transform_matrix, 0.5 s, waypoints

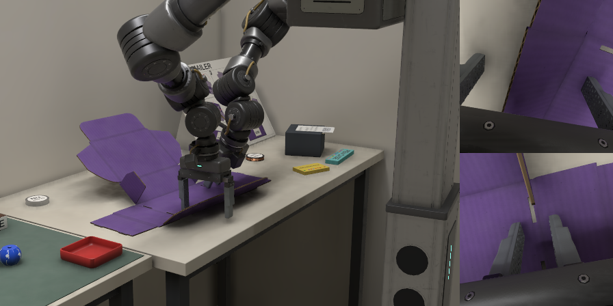R 436 -136 22, 46 -10 -88, -21 -98 0, 30. L 360 52 17, -4 0 -100, 99 -12 -4, 109. Base. Camera -332 1409 540, 41 -88 -25, -91 -42 0
right matrix: 0.863 -0.214 0.458 0.436 -0.191 -0.977 -0.097 -0.136 0.468 -0.004 -0.884 0.022; gripper: 0.030
left matrix: 0.119 0.992 -0.036 0.360 0.993 -0.119 0.004 0.052 0.000 -0.037 -0.999 0.017; gripper: 0.109
base: 0.000 0.000 0.000

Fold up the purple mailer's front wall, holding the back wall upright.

right matrix: 0.964 -0.210 0.161 0.484 -0.207 -0.978 -0.035 -0.147 0.165 0.001 -0.986 0.055
left matrix: 0.127 0.989 -0.078 0.358 0.992 -0.127 0.007 0.052 -0.003 -0.078 -0.997 0.010; gripper: 0.110
